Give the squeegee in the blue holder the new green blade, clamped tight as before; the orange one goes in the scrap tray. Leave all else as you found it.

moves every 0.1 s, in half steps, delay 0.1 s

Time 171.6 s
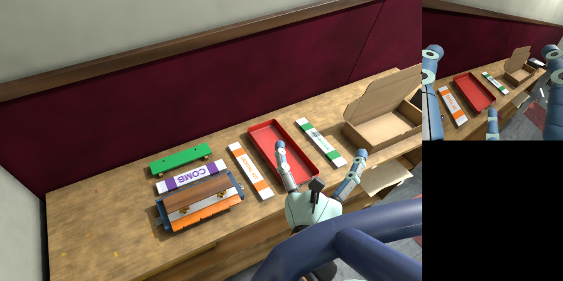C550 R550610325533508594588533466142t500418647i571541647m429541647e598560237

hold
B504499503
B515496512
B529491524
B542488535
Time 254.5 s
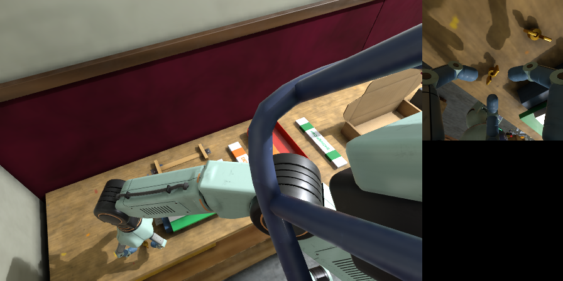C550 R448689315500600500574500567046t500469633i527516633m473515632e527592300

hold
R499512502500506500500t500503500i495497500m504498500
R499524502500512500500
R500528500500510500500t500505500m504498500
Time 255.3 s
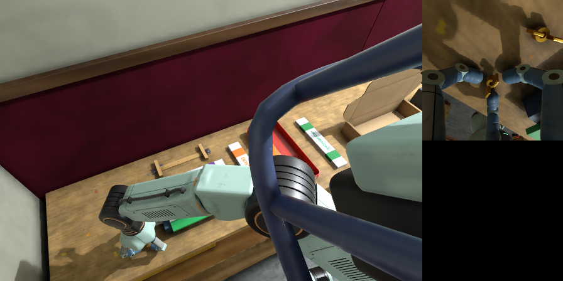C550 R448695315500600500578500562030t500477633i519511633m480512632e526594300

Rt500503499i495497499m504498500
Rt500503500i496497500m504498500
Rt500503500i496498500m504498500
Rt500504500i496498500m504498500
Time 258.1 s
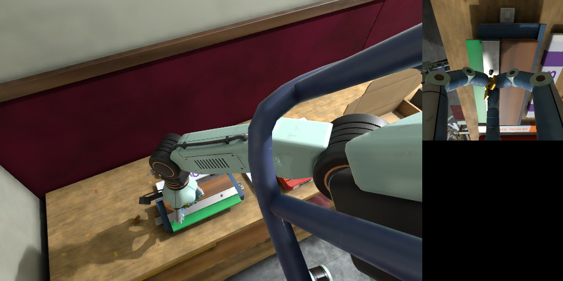C550 R477677335500600500512500599009t500485632i509505632m490507632e550577305

hold
hold
hold
R497512498496510499500
R494524498492518502500m506495495
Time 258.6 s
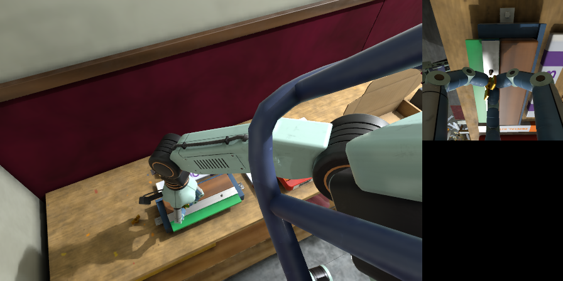C550 R476677335500600500512500599009t500485632i509505632m490507632e550577305

R497522501493514503500
R503514502
R506508502
R506506502
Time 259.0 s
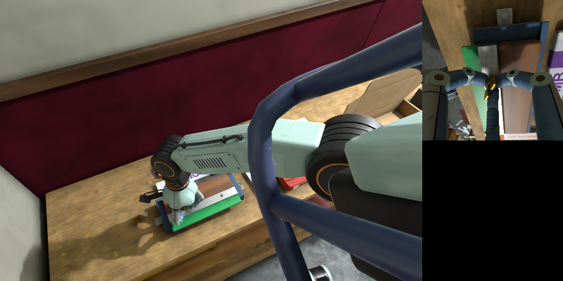C550 R476681335499600496521504598009t500485632i509505632m490506632e548578307

R502506501
R498506499
R498504499
hold
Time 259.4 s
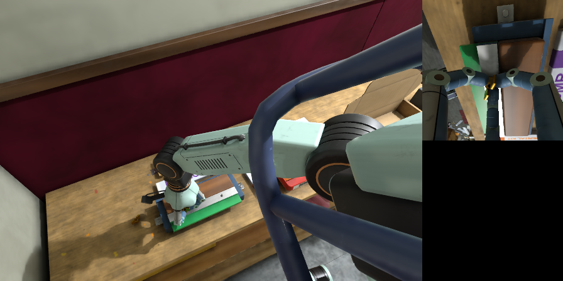C550 R476682335499600496521504598009t500485632i509505632m490506632e548578307

hold
Rt500503498i497498498m503497498
R498496499t500499500i499500500m501500500
R498482499t500498500i502501500m498501500
R500468500t500496500i504502500m497502500
R500474500t500490500i512506499m491505499
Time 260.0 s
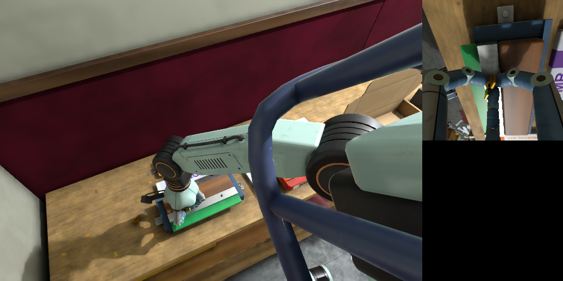C550 R476681335499600496521504598011t500484632i509506633m489508633e548578307

Ri512507500m488506500
Rm491504500
Rm496502501
Rt500493502i509505504m491505504
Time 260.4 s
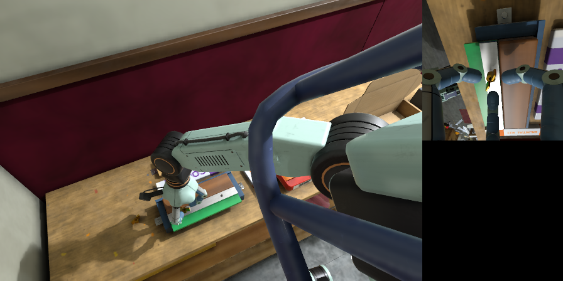C550 R476677335499600496521504598035t500474632i521512632m478513632e549577306

Rt500489509i516509515m484509515
R502500504500498500500t500485513
R504502522497490501500i509505508m491505508
R503504541496482499500t500494505m498501502
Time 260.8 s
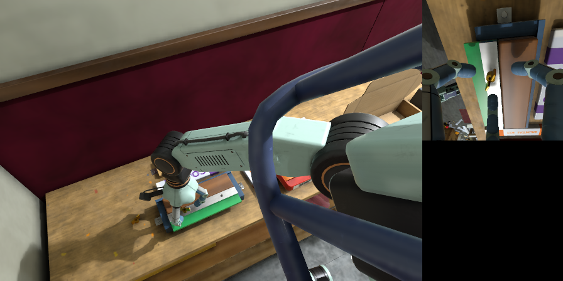C550 R477677336499600496519505598068t500460643i537521646m463522646e549578307

R490504544496488499500
R476504539
R483502539500498500500t500499500
R499500540
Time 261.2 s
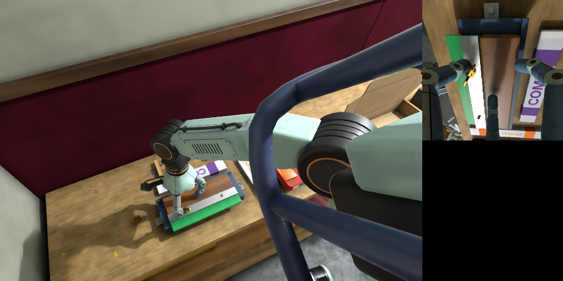C550 R474678345499600493512507599073t500455646i538522646m462522647e545583312

R519500532
R534500521
R538500497t500504500
R536500476t500503500
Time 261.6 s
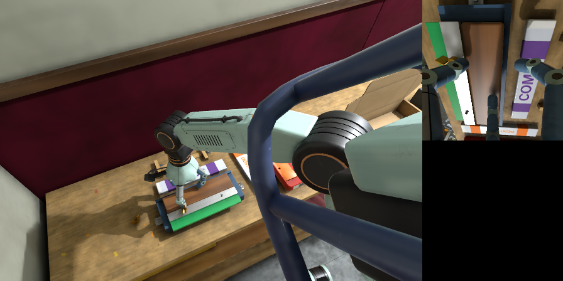C550 R478678351499600493512507599072t500455647i538522646m462522647e549581313

R522500461
R502500455
R480500465t500497500
R465500481t500496500
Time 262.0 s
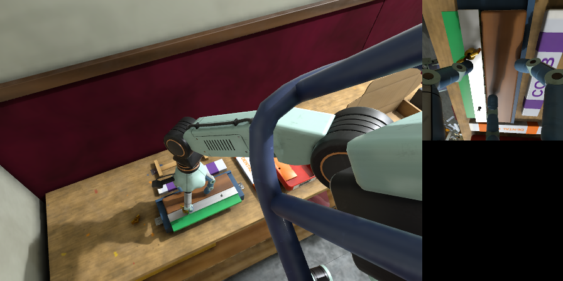C550 R482678344499600493512507599069t500460646i538522646m462522647e551578310

R461500505t500496500
R464500524t500496500
R478500539
R498500545t500501500
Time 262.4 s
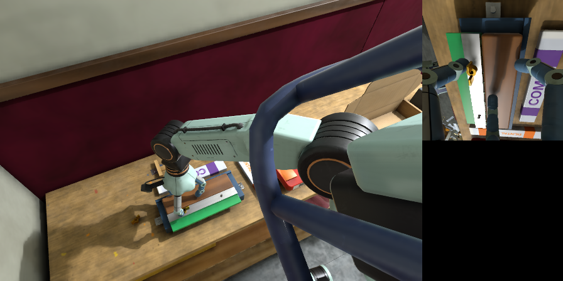C550 R475678343499600493511507599073t500454647i538522646m462522647e546581311

R520500535t500504500
R534500521t500506500
R540500498t500506500
R537500477t500505500
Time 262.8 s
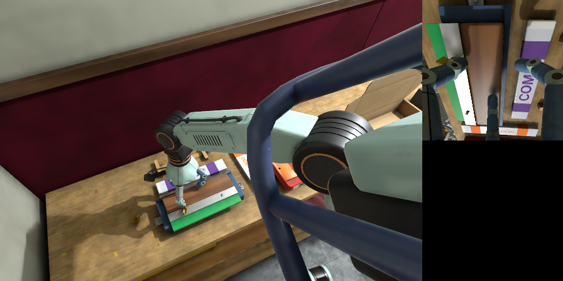C550 R477678350499600493512507599073t500453647i538522646m462522647e547582313

R522500461
R501500457
R479500466t500497500
R465500481t500495500
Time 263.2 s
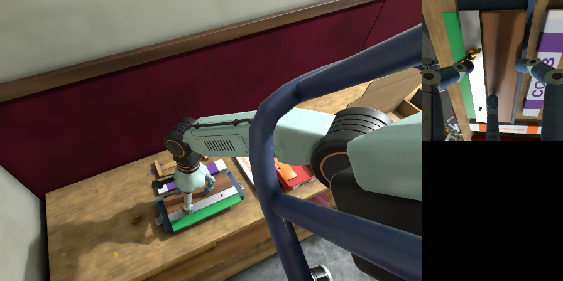C550 R482678344499600493512507599068t500461646i538522646m462522647e551578310

R461500505t500495500
R463500526t500496500
R480502540t500498500
R500500546t500501500
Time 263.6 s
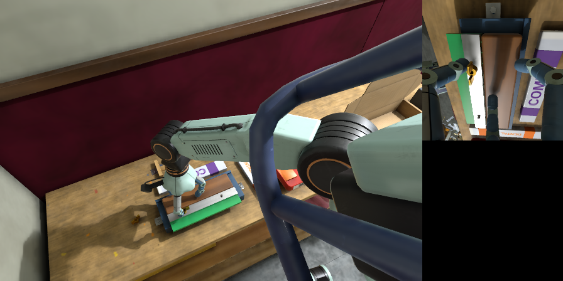C550 R474678345499600493511507599074t500453647i538522646m462522647e545583312

R521500536t500503500
R535500519t500505500
R539500495t500506500
R537500474t500505500
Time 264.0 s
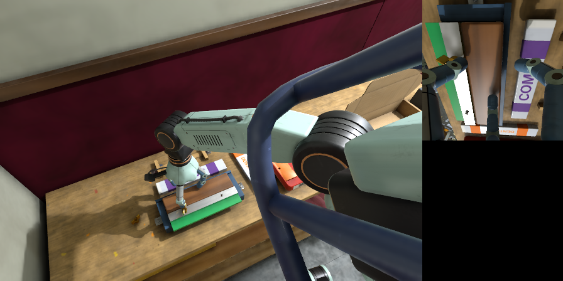C550 R477678350499600493512507599074t500453647i538522646m462522647e547582313

R520500460
R499500456
R479500466t500497500
R465500484t500496500
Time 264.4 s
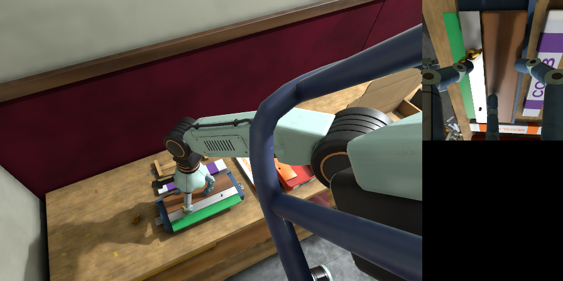C550 R482678343499600493512507599069t500461646i538522646m462522647e551578310

R459500506t500495500
R463500526
R480500540t500498500
R501500544t500501500
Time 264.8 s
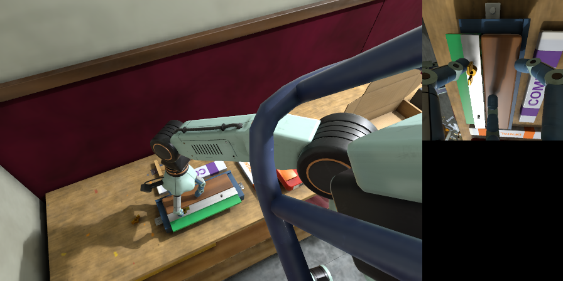C550 R474678344499600493511507599073t500454647i538522646m462522647e546582311

R522500535t500503500
R535500519t500505500
R539500495t500506500
R537500474t500505500
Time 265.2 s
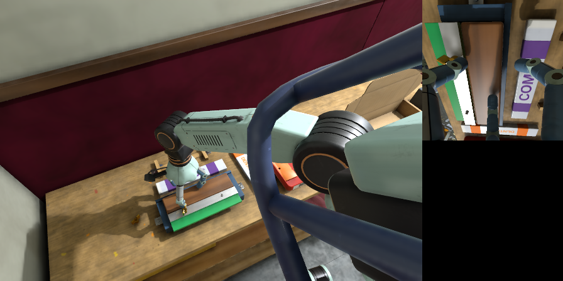C550 R477678350499600493512507599074t500453647i538522646m462522647e547582313

R520500460
R501500457
R478500468t500497500
R464500482t500496500
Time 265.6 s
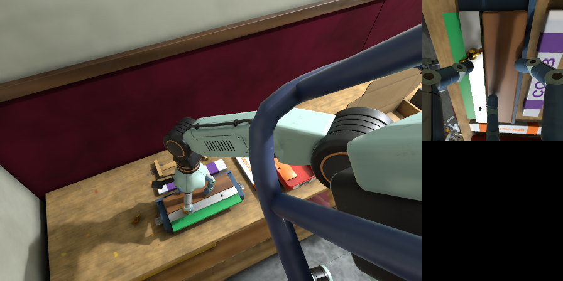C550 R482678344499600493512507599069t500461646i538522646m462522647e551578310

R459500506t500495500
R465500527t500495500
R483500539t500498500
R502500540
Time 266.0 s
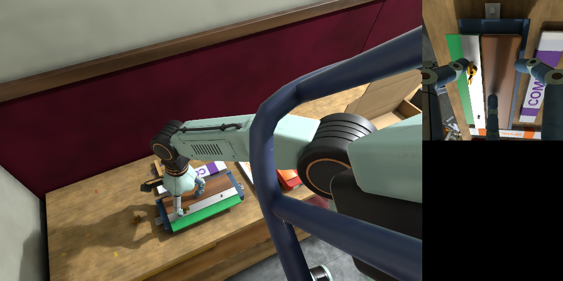C550 R474678344499600493511507599073t500454647i538522646m462522647e546582311

R506500526t500504500
R504500512t500507500
Rt500509500
R501500506t500511499
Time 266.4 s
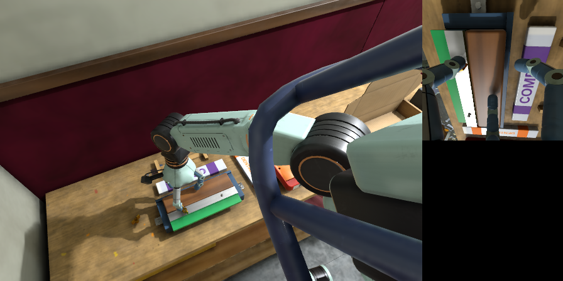C550 R475678349499600493511507599077t500449647i538522646m462522647e545583313

Rt500512499
Rt500503500i497498496m503498496
R497488498t500499500i490494486m510494486
R488472489i490494487m510494487
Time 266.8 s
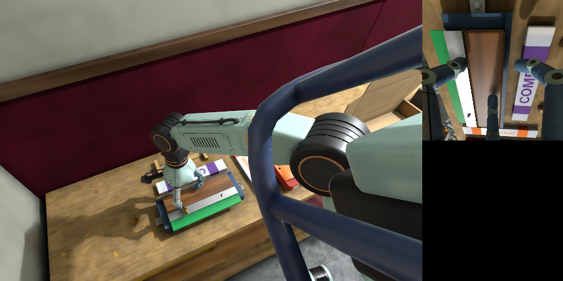C550 R474678349499600493512507599073t500451647i537521645m463522646e545583313

R475470483500490500500t500505499i499500501m500500501
R462480481502478501500t500511499i499499504m501499504
R451490479502468501500t500502500i501501501m499501501
R445500477502466501500t500506494i498499494m502499494
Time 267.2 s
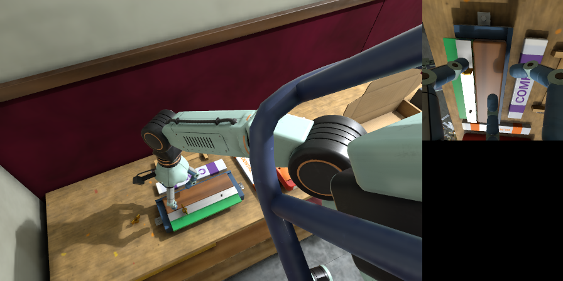C550 R469673346499600493504507600061t500456646i530517640m469518640e543584311

R444504476502466501500t500508490
R443504478502466501500t500510489i498499496m502499496
R443504478502464501500t500504494
R444504476503464502500t500501497
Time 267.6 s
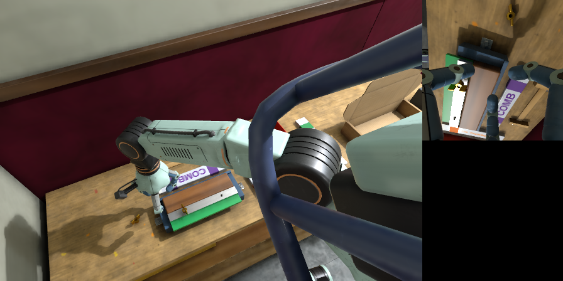C550 R457673341500600495477505597050t500465637i528516634m472516634e534590310

R445504477503464502500t500501497
R449506479502466501500t500503498m499500500
R455514481502466501500t500501501i497498498m503498498
R461522483503466502500t500499502i500500499m500500499
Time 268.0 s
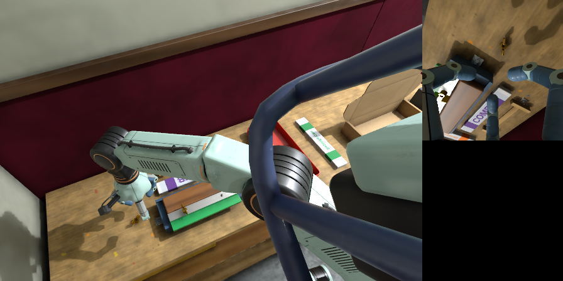C550 R445674336501600497452503588047t500468633i527516633m473516633e525599308

R472532488503466502500t500501499i501500500
R480542491502464501500
R488548497502466501500
R496552499502470501500
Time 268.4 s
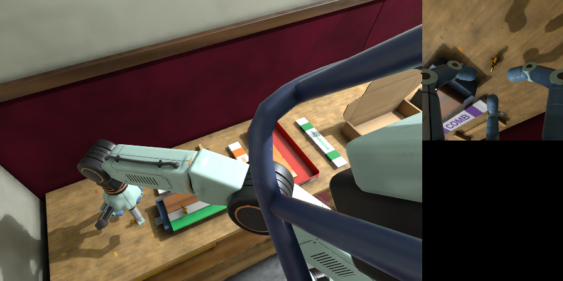C550 R438681333501600499430502572046t500469633i527515632m473516632e520606306

R500536500502480501500
hold
hold
hold
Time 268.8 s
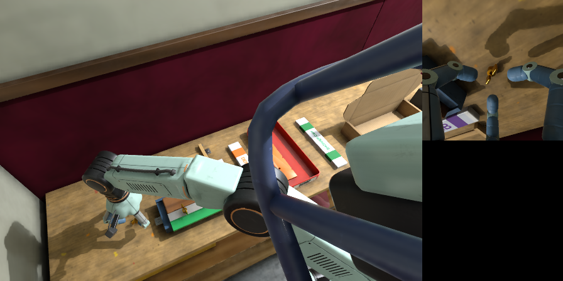C550 R438688333500600500420500560046t500469632i527515632m473516632e519608306

hold
R499512497t500503500i496498500m504498500
R499524497500498500500
R499528497i496498500m504498500
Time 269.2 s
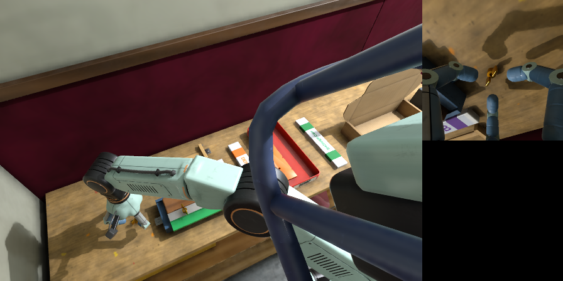C550 R438690333500600500420500560043t500471632i525514632m474515632e519608306

R500526500t500506500i496498500m504498500
R500520500i496498500m504498500
R500514500i496498500m504498500
R500508500t500503500i496498500m504497500
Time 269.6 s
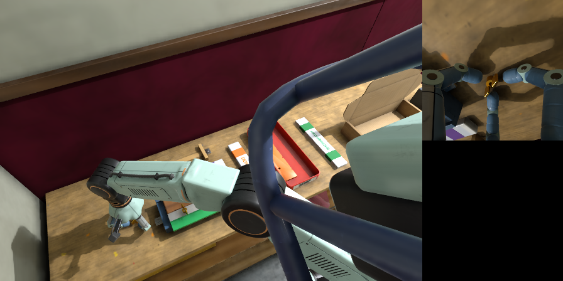C550 R438695333500600500420500560032t500476632i521512632m479512632e518609307

Rt500503500i496498500m504497500
Rt500503500i496498500m504497500
Rt500503500i496498500m504498500
Rt500504500i496498500m504498500
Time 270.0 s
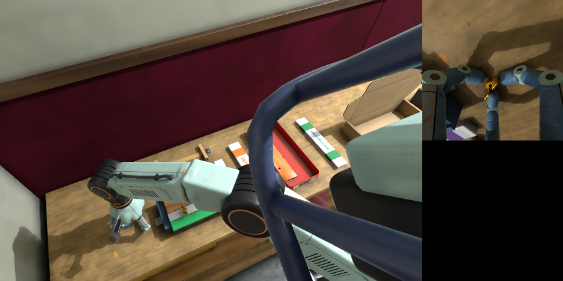C550 R438696333500600500420500560023t500480632i516510632m484509632e518610307

Rt500504500i496498500m504498500
Rt500504500i496498500m504498500
Rt500504500i496497500m504498500
Rt500499500i496497500m504497500
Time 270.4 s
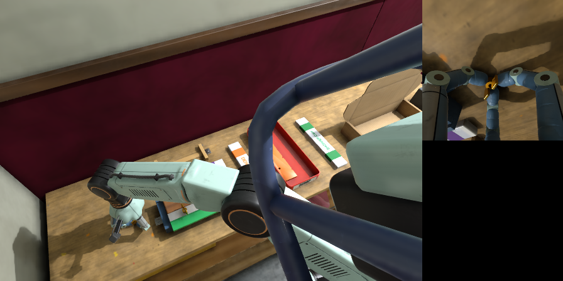C550 R438696333500600500420500560013t500484633i512507633m488507633e518610307

Rt500500499i500499499m501499499
Rt500503498i498498498m503498498
Rt500506497i495498496m505497496
R500486500t500506496i494497495m506496495
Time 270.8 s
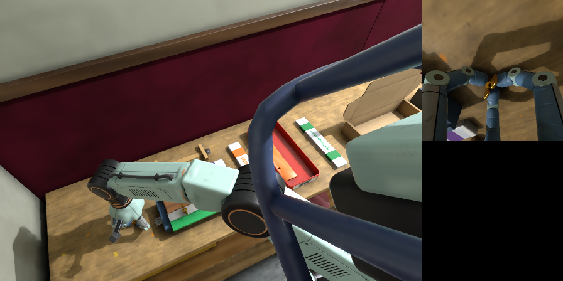C550 R438696333500600500420500560011t500484632i511506632m490507632e518610307

R500458500t500505497i495497496
R500434500t500506498i495496497m506495496
R503424499t500505498
R515426503i495497497
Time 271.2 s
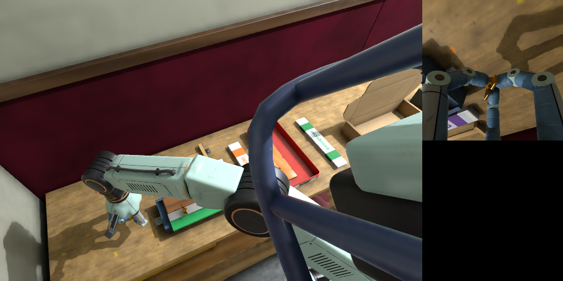C550 R438685333500600500420500560009t500485632i510506631m490507632e519607306

R540438508i496498497m504495496
R566456516t500504497i497498498m503495497
R586478520m504495497
R596494519
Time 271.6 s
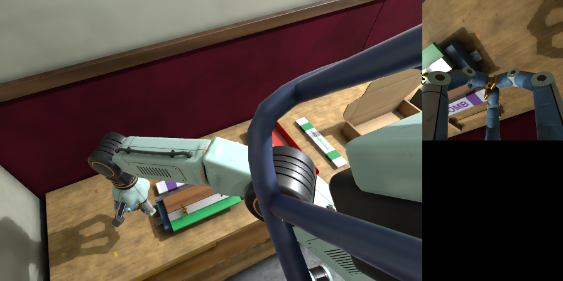C550 R451673336500600500420500560009t500485632i509506632m490506632e531591307

R597500521t500505497i496498498m505495496
R597500521i495497497
R599500522t500506497m506494495
R599500522
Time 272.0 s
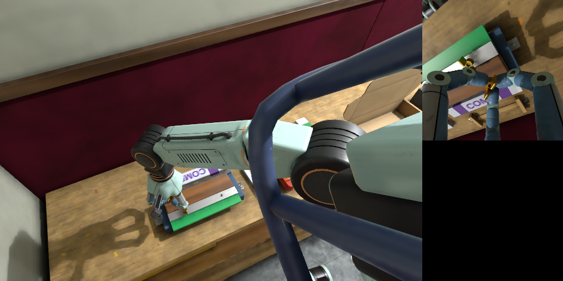C550 R470673340499600500420500560009t500485632i509506632m490506632e543581307

R597500521
R597500521
R595500521
R582504518
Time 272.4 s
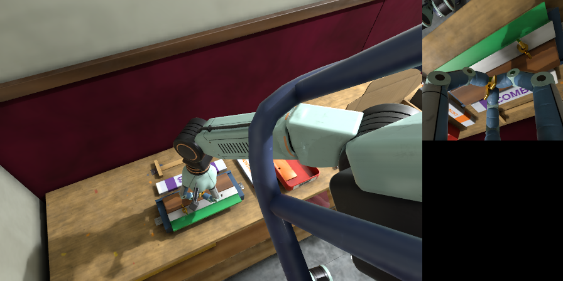C550 R494674345499600500420499560009t500485633i509506632m490506632e561571305

R561516513
R539520507
R517512504
hold
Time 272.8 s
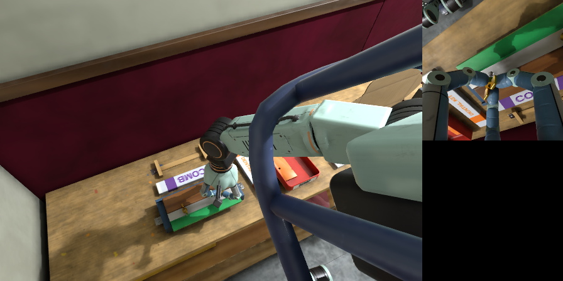C550 R504676346500600500420500560009t500485633i509506632m490506632e566569304

hold
hold
R497512498498508496500
R496524499496514492500
R496520502
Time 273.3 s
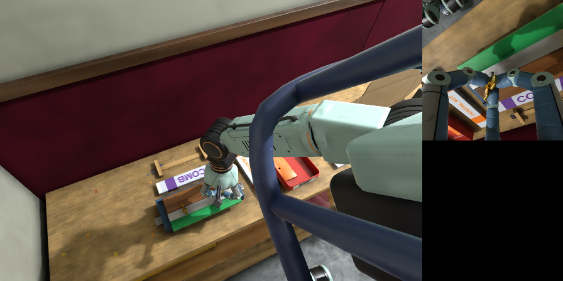C550 R503678346502600499422502563009t500485633i509506632m490506632e563571306

R498512506
R503508507
R501506506
R499506502500502500500t500506496i497497498m506493495
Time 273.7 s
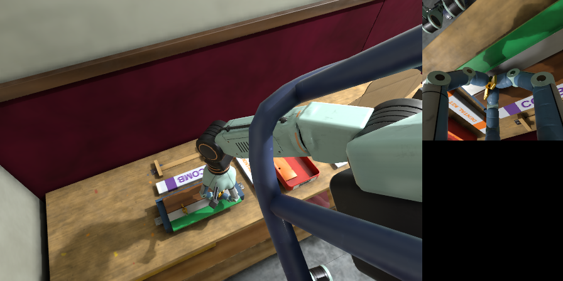C550 R503681347503600498424504565009t500485633i509506632m490506632e562572307

R498506499
hold
R500502500
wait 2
Rt500503498i498499499m503497498
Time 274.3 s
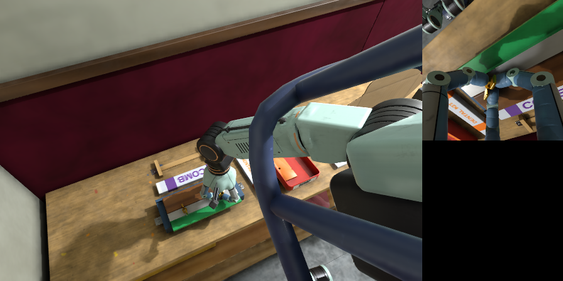C550 R503682347503600498424504565009t500485632i509505632m490506632e562572308

R500496500t500500501i499500500m501500500
R500482500t500498500i502501500m498501500
R500470500t500496500i504502500m496502500
R500476500t500490499i511506499m490505499
R500492500i512507501m488506500
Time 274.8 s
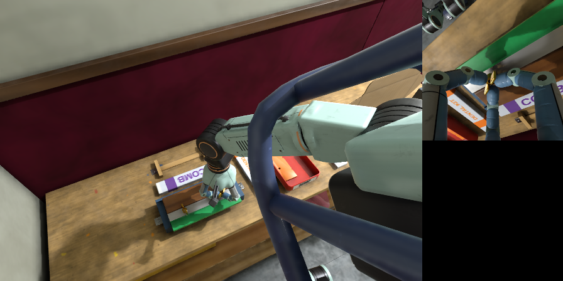C550 R503678347503600498424504565015t500482633i512506632m487508632e563571306

Rm491505501
R500500500m496502501
Rt500493501i509506503m492505503
Rt500490508i516510514m484509514
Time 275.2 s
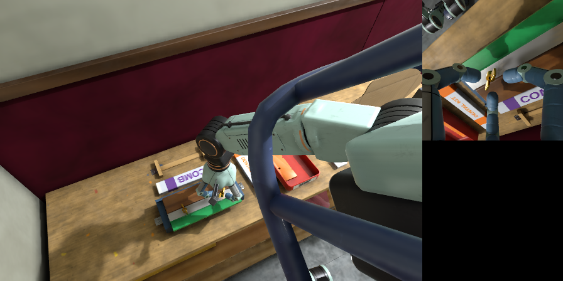C550 R503677347503600498424504565036t500473633i522513633m477513633e564571306

R496500502500498500500t500485513
R481502514498492499500m491505509
R465504522495488497500
R457504514
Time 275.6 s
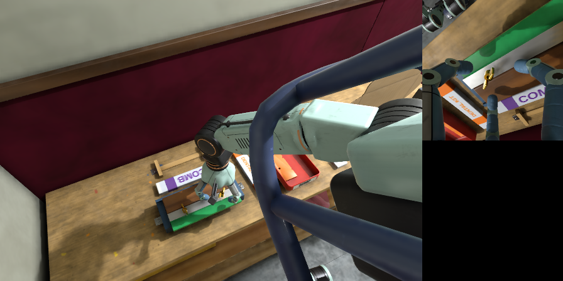C550 R502678348504600497423504563070t500459645i538522646m462522646e562572307

R455504498
R459502503t500499500
R462500520t500501500
R479500534
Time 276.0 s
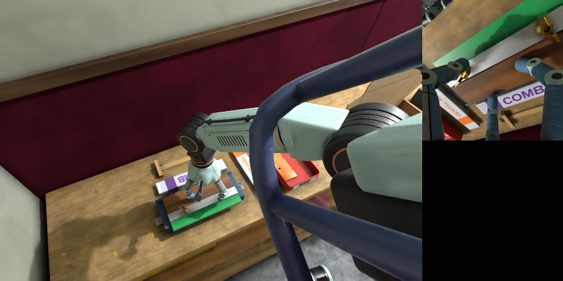C550 R492678350505600496421507560074t500454647i538522647m462522647e555577311

R502500540t500503500
R525500531t500503500
R539500517
R544500496500498500500
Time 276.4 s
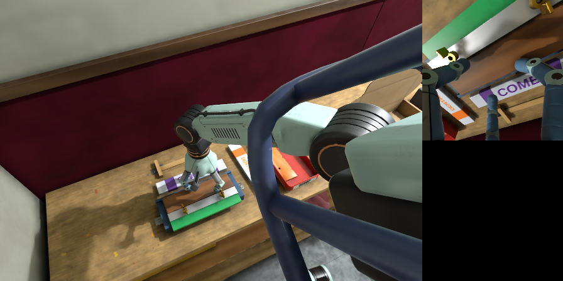C550 R492678357505600496421507561072t500456647i538522647m462522647e553579314

R539500478
R519500465t500497500
R498500460t500496500
R475502469t500496500
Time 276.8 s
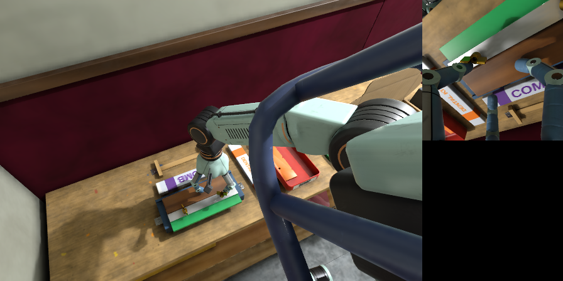C550 R499678354505600496420506560070t500460646i538522647m462522647e558575311

R459500482t500496501
R456500501
R461500522
R479500534t500504500
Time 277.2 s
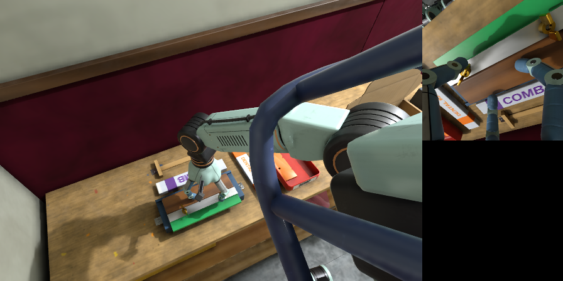C550 R493678350505600496420507560075t500451647i538522647m462522647e555576311

R500500539t500506499
R523500530t500506499
R540500520t500505499
R543500498
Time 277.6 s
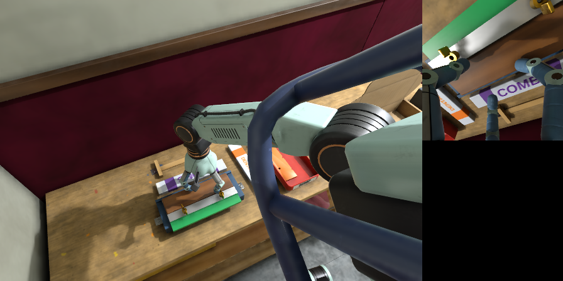C550 R493678358505600495421507560071t500458646i538522647m462522647e555578314

R537500477
R519500465t500497500
R498500460t500495501
R475502469t500495501
